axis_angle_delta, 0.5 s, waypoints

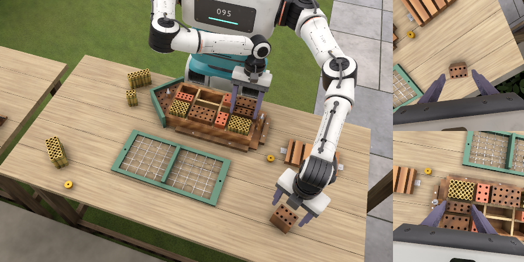R 293 139 79, 28 0 -96, 0 -100 0, 75. L 627 357 104, -1 0 -100, 42 91 0, 82. Base. Camera 1034 201 1029, -53 -17 -83, -32 95 1

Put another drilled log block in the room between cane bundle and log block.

right position: 0.0 0.0 -0.4; gripper: 8.7
left position: 0.0 0.0 0.0; rotation: -0.41 0.09 -0.91 0.5
base: 0.0 0.0 0.0
